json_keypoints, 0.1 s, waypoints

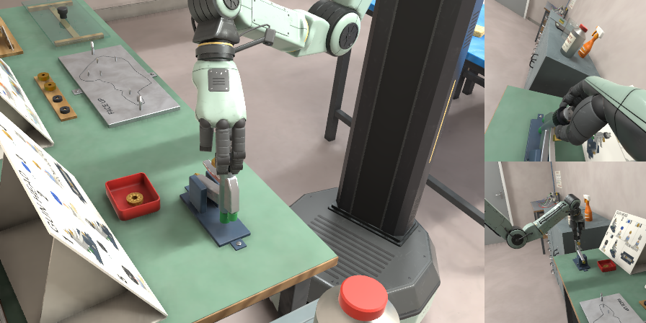R 692 7 174, 0 0 -100, 71 70 0, 36, tips 18 28 148, 31 84 150, 7 83 149, -13 49 71. Base. Camera 1302 503 747, -64 -49 -60, -63 77 5
{"arm": {"points": [692.7, 6.8, 293.9, 672.3, -12.3, 173.9, 712.2, 26.9, 173.9], "thumb": [18.4, 28.1, 148.3], "index": [30.9, 83.6, 149.8], "middle": [7.4, 82.7, 149.3], "ring": [-13.5, 49.0, 71.4]}, "base": [0.0, 0.0, 0.000]}

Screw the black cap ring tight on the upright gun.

{"arm": {"points": [692.3, 7.9, 293.3, 672.3, 1.6, 173.2, 712.6, 14.0, 173.3], "thumb": [21.6, 45.8, 144.3], "index": [29.8, 74.9, 147.9], "middle": [7.3, 75.1, 146.7], "ring": [-13.5, 50.0, 68.4]}, "base": [0.9, 0.0, 0.000]}
